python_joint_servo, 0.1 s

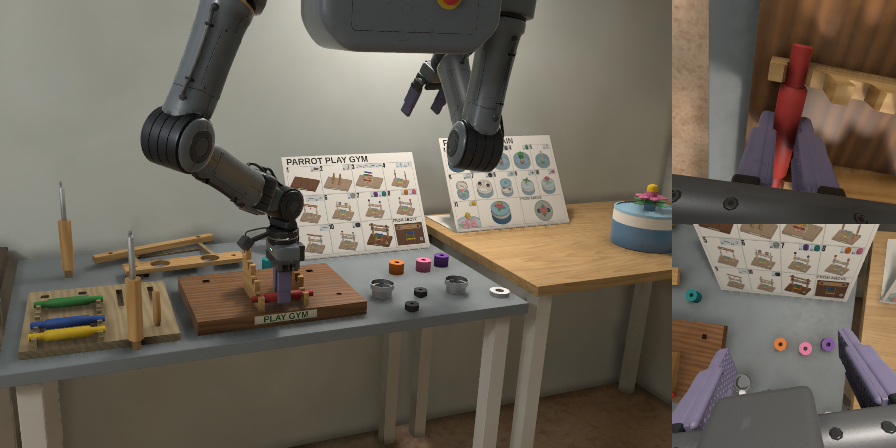R joints -6 -8 6 139 22 -107 -48, 408 -257 435, 47 17 -87, 34 -94 0, 94. L joints -18 27 -39 98 -20 -65 -22, 186 155 59, 0 0 -100, 100 5 0, 19. Torso joints 738. Base. Camera -1145 481 615, 91 -30 -28, -31 -95 3
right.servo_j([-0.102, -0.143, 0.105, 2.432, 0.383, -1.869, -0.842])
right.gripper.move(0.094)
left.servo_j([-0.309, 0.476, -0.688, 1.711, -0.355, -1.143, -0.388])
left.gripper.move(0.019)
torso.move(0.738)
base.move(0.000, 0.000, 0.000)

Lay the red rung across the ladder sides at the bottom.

right.servo_j([-0.102, -0.142, 0.105, 2.433, 0.382, -1.870, -0.841])
left.servo_j([-0.307, 0.476, -0.691, 1.705, -0.352, -1.138, -0.389])
left.gripper.move(0.032)
